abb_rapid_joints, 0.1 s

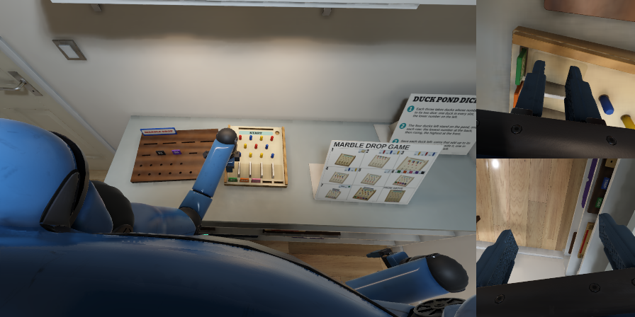R joints 55 -12 123 0 -112 0, 235 -438 127, 0 0 -100, 82 58 0, 94. L joints -5 7 95 0 -102 -68, 477 182 81, 0 -1 -100, 96 29 0, 26. Torso joints 767. Base. Camera 94 20 876, 48 15 -87, 30 -95 0
T_ROB_R: MoveAbsJ [55.2,-11.7,123.3,0.2,-111.7,-0.4], vmax, fine, tool0;
T_ROB_R: g_MoveTo 94.0;
T_ROB_L: MoveAbsJ [-4.7,6.9,95.0,0.4,-101.9,-68.3], vmax, fine, tool0;
T_ROB_L: g_MoveTo 25.8;
Set_torso [766.9];
Set_base [0.0,0.0,0.0];

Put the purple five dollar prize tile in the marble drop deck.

T_ROB_R: MoveAbsJ [55.1,-11.8,123.3,0.1,-111.6,-0.3], vmax, fine, tool0;
T_ROB_L: MoveAbsJ [2.8,7.3,94.2,0.4,-101.6,-74.7], vmax, fine, tool0;
Set_base [-0.1,-0.1,0.0];
